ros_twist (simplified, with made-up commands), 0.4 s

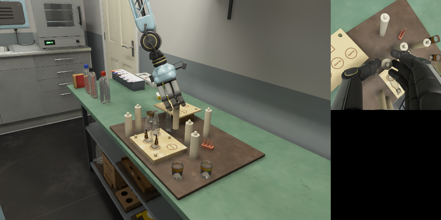R 622 -343 171, 10 -41 -91, -87 -48 11, 24, tips 0 -24 175, 30 20 177, 0 23 179, -30 18 177. Base. Camera -187 -835 550, 76 51 -40, 57 -82 2

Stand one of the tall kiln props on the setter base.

twist: {linear: {x: -0.116, y: -0.025, z: 0.195}, angular: {x: 0.01, y: -0.01, z: 0.25}}
gripper: {position: 0.009}
thumb: {thumb_x: 0.000, thumb_y: 0.000, thumb_z: 0.000}
index: {index_x: 0.000, index_y: 0.000, index_z: 0.000}
middle: {middle_x: 0.000, middle_y: 0.000, middle_z: 0.000}
ring: {ring_x: 0.000, ring_y: 0.000, ring_z: 0.000}
cmd_vel: {linear: {x: 0.000, y: 0.000}, angular: {z: 0.000}}
